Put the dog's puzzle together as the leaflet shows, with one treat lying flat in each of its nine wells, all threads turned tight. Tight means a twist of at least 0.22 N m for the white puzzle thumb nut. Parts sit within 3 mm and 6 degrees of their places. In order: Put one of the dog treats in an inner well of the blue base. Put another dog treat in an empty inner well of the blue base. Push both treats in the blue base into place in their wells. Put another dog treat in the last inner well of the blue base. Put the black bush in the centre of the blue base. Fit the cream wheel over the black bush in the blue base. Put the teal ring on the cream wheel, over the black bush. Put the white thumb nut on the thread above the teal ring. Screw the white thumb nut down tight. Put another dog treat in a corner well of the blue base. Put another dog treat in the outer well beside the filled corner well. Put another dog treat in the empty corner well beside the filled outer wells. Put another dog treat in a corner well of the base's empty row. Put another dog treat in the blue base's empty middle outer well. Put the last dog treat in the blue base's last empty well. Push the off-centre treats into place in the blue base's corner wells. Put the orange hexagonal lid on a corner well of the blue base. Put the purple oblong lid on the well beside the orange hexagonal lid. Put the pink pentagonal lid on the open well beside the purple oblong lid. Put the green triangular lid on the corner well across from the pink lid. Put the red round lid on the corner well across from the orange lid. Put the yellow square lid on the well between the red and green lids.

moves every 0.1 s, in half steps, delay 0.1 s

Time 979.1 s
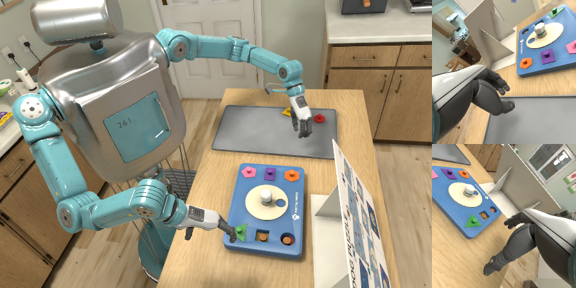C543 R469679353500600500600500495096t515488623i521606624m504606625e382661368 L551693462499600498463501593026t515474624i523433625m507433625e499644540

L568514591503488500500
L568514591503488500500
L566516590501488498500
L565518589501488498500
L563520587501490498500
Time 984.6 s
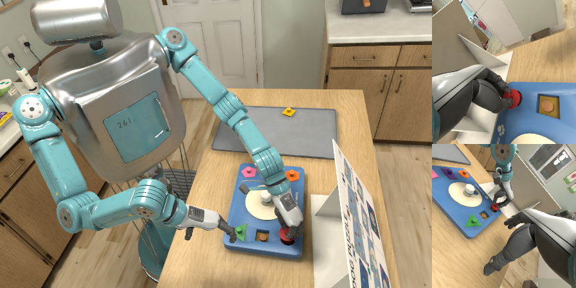C543 R469679353500600500600500495096t515488623i521606624m504606625e382661368 L523703365500600501447499585007t515467624i524443625m506446625e489656455

L502502501498500499500
hold
hold
hold
L500506500496500499500
L502512501493500497500
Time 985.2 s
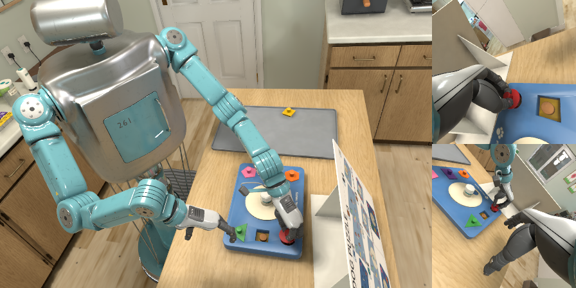C543 R469679353500600500600500495096t515488623i521606624m504606625e382661368 L523703364500600500447500585007t515467624i524443625m506446625e489655455

L502514501
L500514500
L498514499
L500512500
L500508500t500487496i498508497
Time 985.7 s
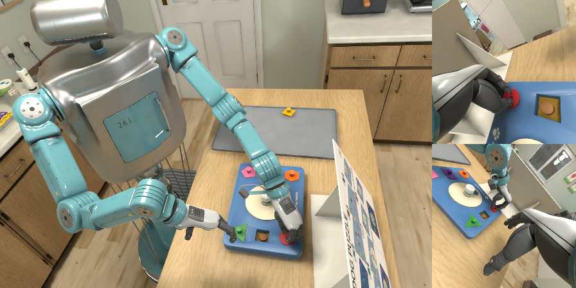C543 R469679353500600500600500495096t515488623i521606624m504606625e382661368 L523707364502600497447504585007t515467624i524443625m506446625e488657456

hold
hold
Lt500490497i499506498m500505498
Lt500497499i500502499m500502499
Lt500501500i500499500m500499500
Lt500501500i500498500m500499500
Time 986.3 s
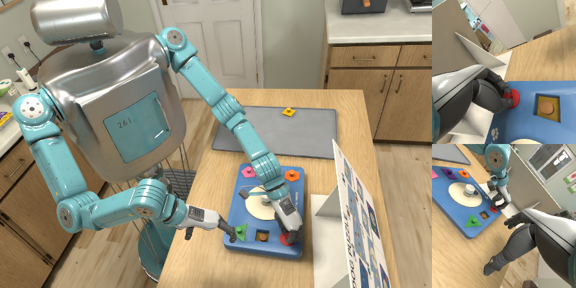C543 R469679353500600500600500495096t515488623i521606624m504606625e382661368 L523707364502600497447504585007t515467624i524444625m506446625e488658456

Lt500502500i500498500m500498500
Lt500502500i500498500m500497500
Lt500506500i500493500m500492500
Lt500509500i500492500m500487500
Lt500510501m500490500
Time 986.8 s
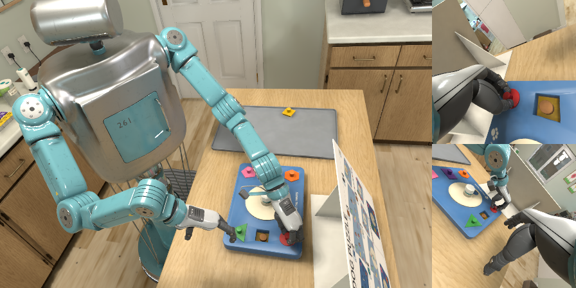C543 R469679353500600500600500495096t515488623i521606624m504606625e382661368 L523707364502600497447504585016t515470623i524438625m506440625e488657456

Lt500508501m501495500
L502498501t500506501
L502480507t500500501
L503462518t500495500
L509458543t501488498i499503499m500503499
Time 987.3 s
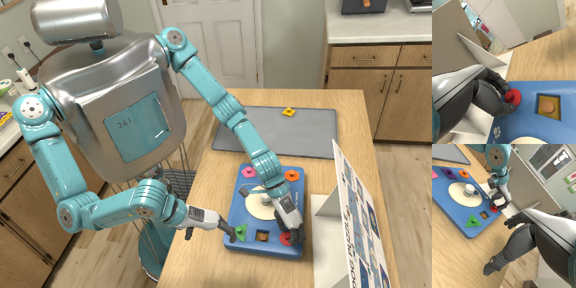C543 R469679353500600500600500495096t515488623i521606624m504606625e382661368 L523705365502600497447504585031t515479625i524433625m507433625e488658457

L513464570t500497499i499500500m500500501
L516472591t500494499i499503500m500502500
L520478602502500501500t499502501i500499501m500499501
L521484607t500497500i500501500m500502499
L520488609t500502501i501498500m500499500
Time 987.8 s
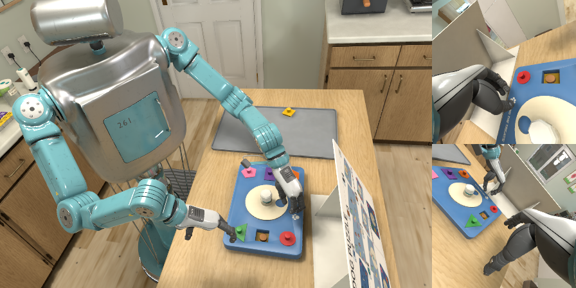C543 R469679353500600500600500495096t515488623i521606624m504606625e382661368 L527697387502600497447504585022t515471624i523435625m507434625e495664475

L520490609
L521492610
L523494609e515484605
L521496607503500503500t500501500
L520498609
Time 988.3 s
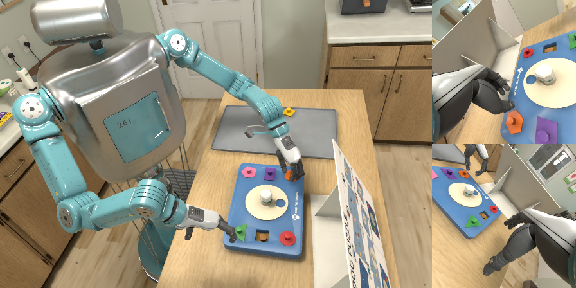C543 R469679353500600500600500495096t515488623i521606624m504606625e382661368 L532694416502600497447504585024t515472625i524433625m507433625e499664503

L521500610
L523500609
L521500607
L520502609
L520502609502500501500
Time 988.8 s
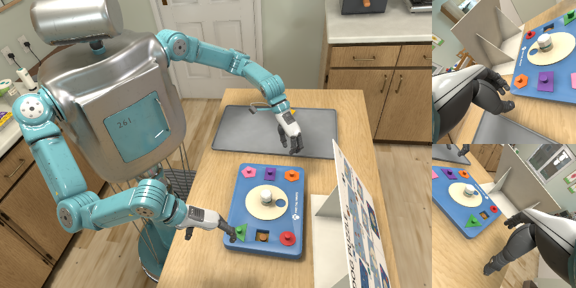C543 R469679353500600500600500495096t515488623i521606624m504606625e382661368 L537694445501600498447503585025t515473625i524433625m507433625e498654531

L521502607e474442579
L521504607e461464567
L520508609e449486556
L520508609e444500547
L521508610e444508537
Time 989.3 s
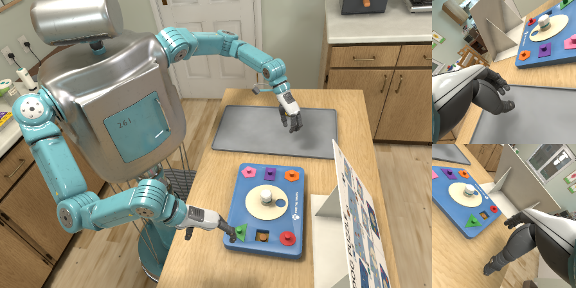C543 R469679353500600500600500495096t515488623i521606624m504606625e382661368 L543695473501600498447502585025t515473625i524433625m507433625e489642552

L520510612504500501500
L520512609
L520514609
L519516606
L519520600
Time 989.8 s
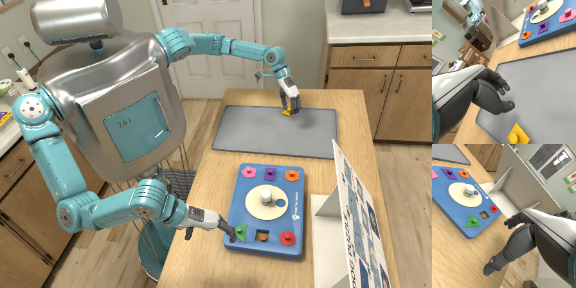C543 R469679353500600500600500495096t515488623i521606624m504606625e382661368 L548697502501600499447501585025t515473625i524433625m507433625e476644559

L516526582
L510530560
L506520531
L502508510
L500500500502500501500
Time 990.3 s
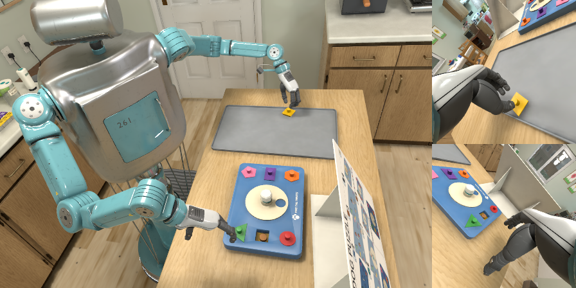C543 R469679353500600500600500495096t515488623i521606624m504606625e382661368 L551703519500600499447501585025t515473625i524433625m507433625e472646560

L500500500
hold
L499514502t500494500i500504500m500505500
L500540503
L502550504i500504500
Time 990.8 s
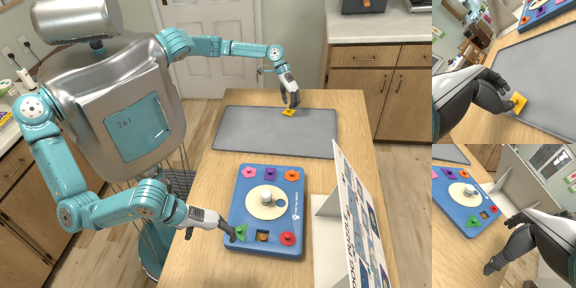C543 R469679353500600500600500495096t515488623i521606624m504606625e382661368 L551705519500600500448500585021t515471625i524435625m507435625e473646560

L502536504t500495500i500505500m500505500
L500518500t500495500m500505500
Lt500500499i500505500m500499500
Lt500495498i499502499m500501499
Lt501489496i499504498m499503498
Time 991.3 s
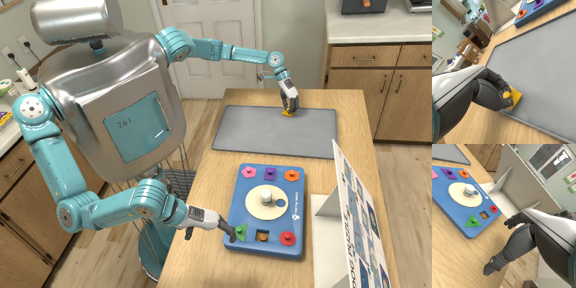C543 R469679353500600500600500495096t515488623i521606624m504606625e382661368 L551712519500600500448500585012t515467625i524440626m507440625e473650557

Li499503498
Lt501493498i499503499
L500492500t501493498i499505499
L500478497
L495468483500498500500m500503499
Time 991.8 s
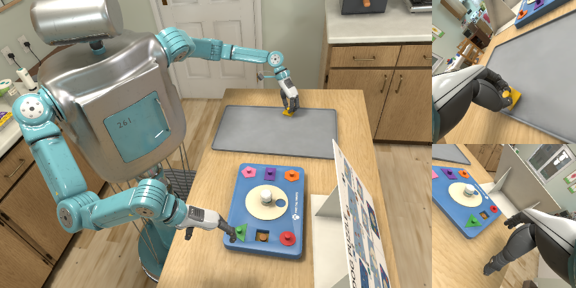C543 R469679353500600500600500495096t515488623i521606624m504606625e382661368 L551710519500600500447500585008t515464623i524439625m506441624e473649558

L486466460500496500500t501492498m500504499e494482513
L478466435500494500500
L473466416500492500500t501491497i499506498
L470468404500492500500t501490497i499507498m500504498
L468470399500492500500t501488496i498508497m500505497
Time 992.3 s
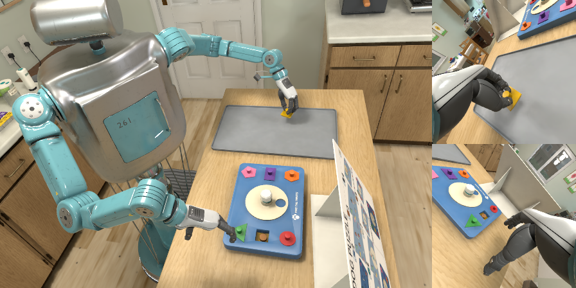C543 R469679353500600500600500495096t515488623i521606624m504606625e382661368 L546702504500600500443500582008t515463624i524440625m506442625e472646560

L468472397499492502500m500506497
L468472397499492502500t501487496i498508497
L466474395500490500500
L466478395498490499500
L466480395497490500500
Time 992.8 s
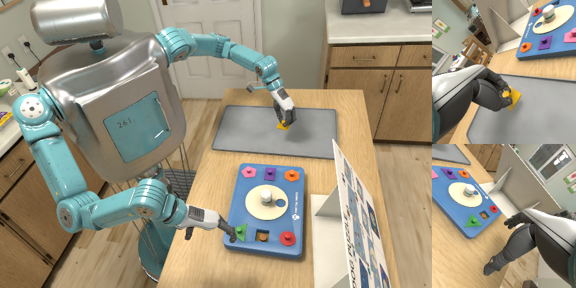C543 R469679353500600500600500495096t515488623i521606624m504606625e382661368 L537695476500600501437499578007t515463624i524440625m506442624e481645556

L466480395499492502500
L468482397499492502500e556520432
L468484397499490502500e543544416
L466484395497490500500e530560403
L466484393498492499500e520564390
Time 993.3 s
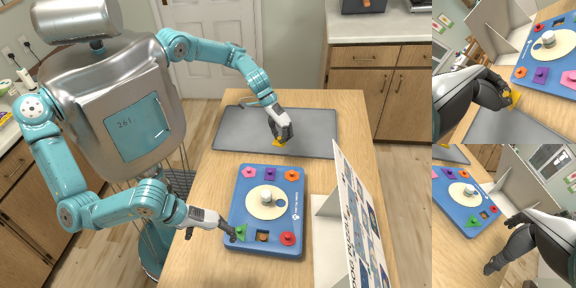C543 R469679353500600500600500495096t515488623i521606624m504606625e382661368 L529690449500600501430499572007t515463624i524440625m506442624e495650539

L465486391498492499500
L465488391500492500500
L466490393500492500500
L466492393498492499500
L465496394497492500500
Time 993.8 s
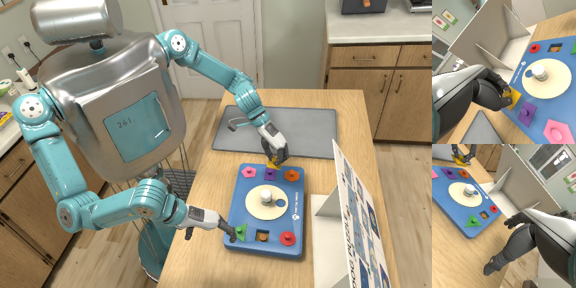C543 R469679353500600500600500495096t515488623i521606624m504606625e382661368 L520687420500600501425500566007t515463624i524440625m506442624e498664508

L466500395499492502500
L466502395500490500500
L465506394498490499500
L466512395498492499500
L468520397498492499500
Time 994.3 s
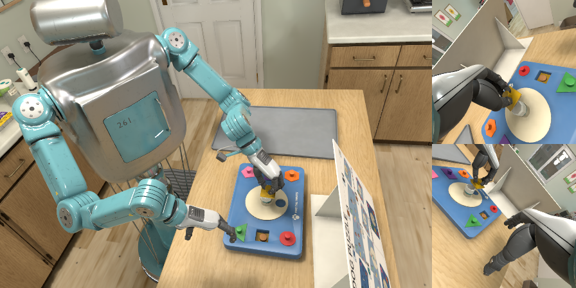C543 R469679353500600500600500495096t515488623i521606624m504606625e382661368 L511688392500600500419500559007t515463624i524440625m506442624e493666477

L470534404500492500500
L471548415500494500500
L479558437498494499500
L489560463
L495548483
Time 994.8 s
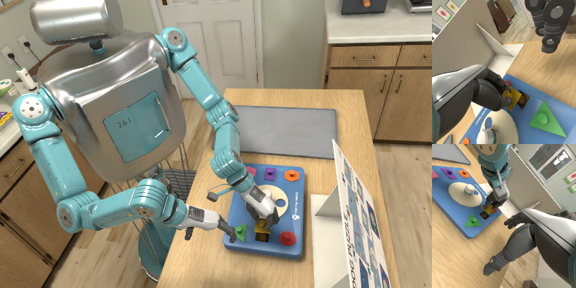C543 R469679353500600500600500495096t515488623i521606624m504606625e382661368 L504699370500600501416500554007t515463624i524440625m506442624e482662456

L500526497
hold
hold
hold
L499510504497502500500e508506512
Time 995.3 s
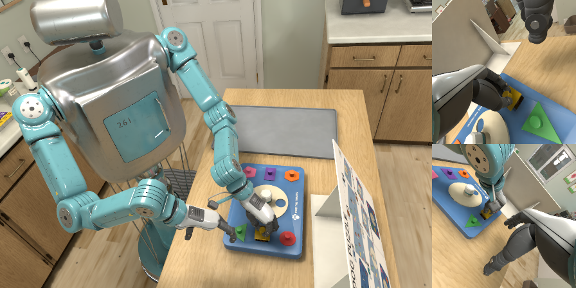C543 R469679353500600500600500495096t515488623i521606624m504606625e382661368 L504703369500600500416500554007t515463624i524440625m506442624e480663455

L498516506494506501500
L501518506
L502514501
L500514500
L500514500
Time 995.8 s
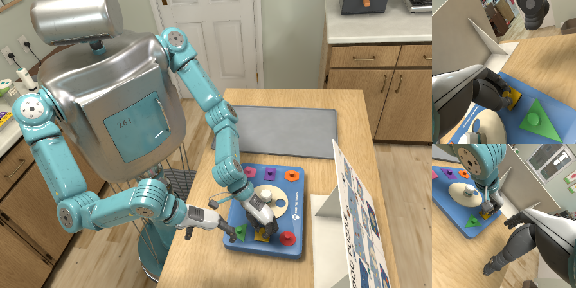C543 R469679353500600500600500495096t515488623i521606624m504606625e382661368 L504706369500600497417502556007t515463624i524440625m506442624e481665458

L502512501
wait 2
Lt500491497i499506498m500504498
Lt500497499i500502499m500501499
Lt500501500i500499500m500499500
Li500499500m500499500
Lt500502500i500498500m500498500
Lt500503500i500498500m500497500
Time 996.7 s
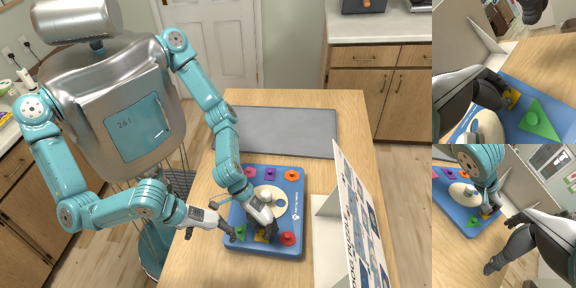C543 R469679353500600500600500495096t515488623i521606624m504606625e382661368 L504708369500600497417502556010t515464624i524439625m506441624e481665458

Lt500508500i500494500m500493500
Lt500515500i500490500m500489500
Lt500517501m500491501
L499504502t500516501i500492500
Lt500512501
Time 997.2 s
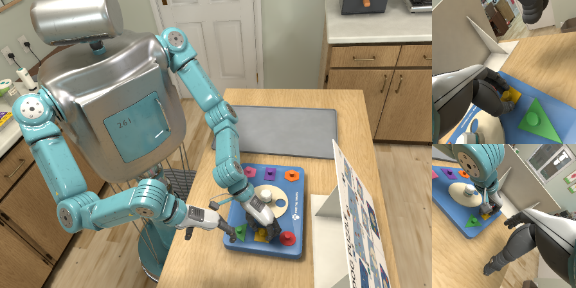C543 R469679353500600500600500495096t515488623i521606624m504606625e382661368 L504708369500600497417501556032t515477624i524429625m506430625e481665458

Lt500502501i499496501m501499501
L500500500t500496500i500501500m501498501
L499482502t500494500i500503500
L500460503500500500500t500495500
L499440517
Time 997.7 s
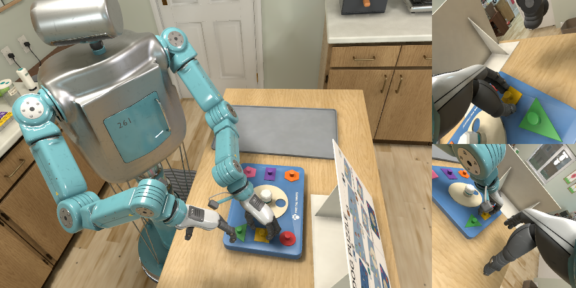C543 R469679353500600500600500495096t515488623i521606624m504606625e382661368 L504705370500600498417501556037t515480624i524427625m507428626e481665458

L498432537m500501500
L497436554
L495444566
L495450573
L495452576e526506547
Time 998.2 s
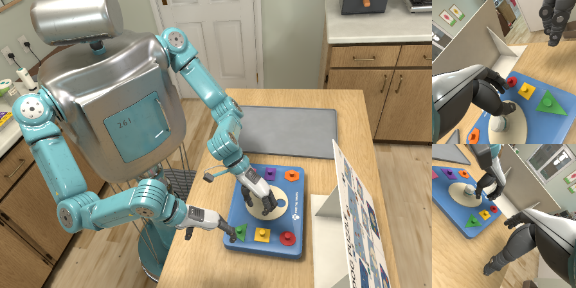C543 R469679353500600500600500495096t515488623i521606624m504606625e382661368 L503689382501600497417502556034t515478625i524429625m507429626e486666465

L495456579e526504547
L494460580e522504549
L494462580
L495464576
L496478549
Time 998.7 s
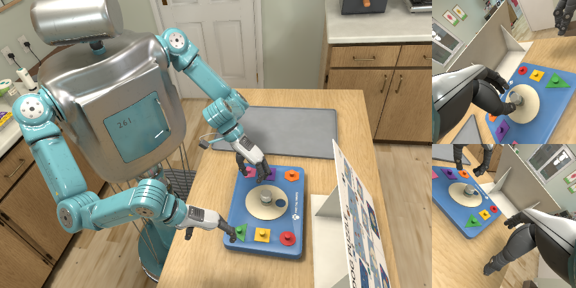C543 R469679353500600500600500495096t515488623i521606624m504606625e382661368 L501678403501600497417502556034t515478625i524429625m507429626e491668478

L499492517
hold
hold
hold
hold
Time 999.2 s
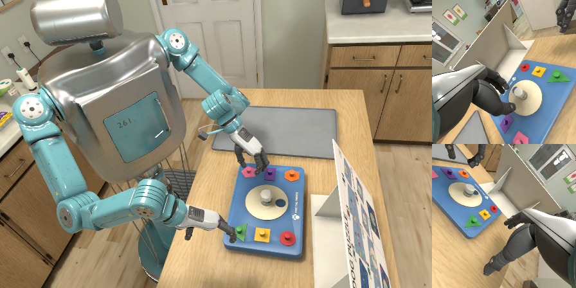C543 R469679353500600500600500495096t515488623i521606624m504606625e382661368 L501676407500600497417502556034t515478625i524429625m507429626e493668482

hold
hold
hold
hold
hold
